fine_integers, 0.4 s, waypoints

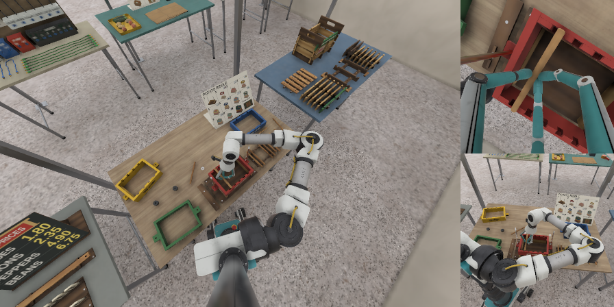R 383 -56 131, -9 19 -98, 43 -88 -21, 8, tips 0 -16 199, 6 5 199, -5 5 199. Base. Camera 96 -24 1054, 42 -11 -90, -26 -97 0
38286,-5575,13142,-28594,-6585,717,774,0,-1606,19934,571,485,19932,-542,483,19948,0,0,0

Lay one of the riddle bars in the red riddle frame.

38056,-4892,12542,-28771,-6650,702,0,0,-1136,19793,254,160,19798,-258,126,19824,3,-65,-5
